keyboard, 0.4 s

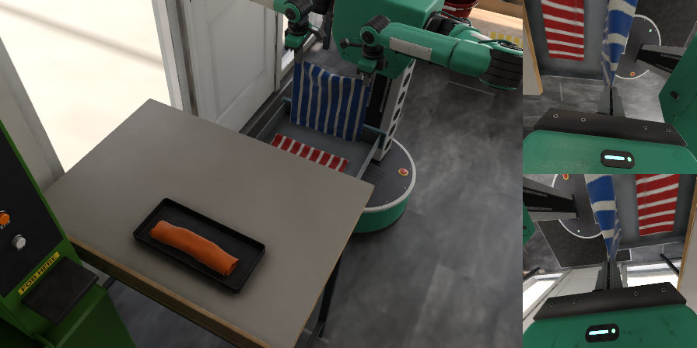R 131 937 1377, 7 99 13, -50 15 -85, 2. L 352 938 1246, 7 99 13, 50 -14 86, 3. Base. Camera 1941, 0 75 66, 100 0 0

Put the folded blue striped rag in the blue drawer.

R> d4 f1 w6 x2 L> d4 f5 w6 l1
